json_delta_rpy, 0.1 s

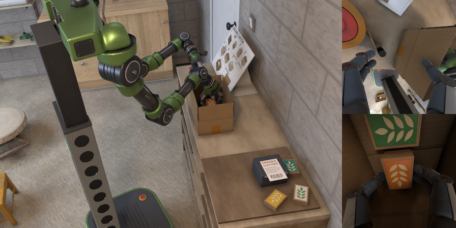R 624 52 50, 6 16 -98, -94 34 0, 58, tips 0 -38 145, 12 37 147, -12 37 147. L 641 183 149, 8 -48 -87, -7 -88 48, 99, tips 0 59 145, 12 -58 146, -12 -58 147. Base. Camera -179 -1281 1193, 30 73 -61, 90 -44 -8

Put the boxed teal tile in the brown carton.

{"right": {"position": {"x": 0.0, "y": -0.3, "z": 8.9}, "grip": 0.53, "thumb": {"thumb_x": 0.0, "thumb_y": -1.1, "thumb_z": 0.0}, "index": {"index_x": 0.0, "index_y": 1.1, "index_z": 0.0}, "middle": {"middle_x": 0.0, "middle_y": 1.3, "middle_z": 0.0}}}
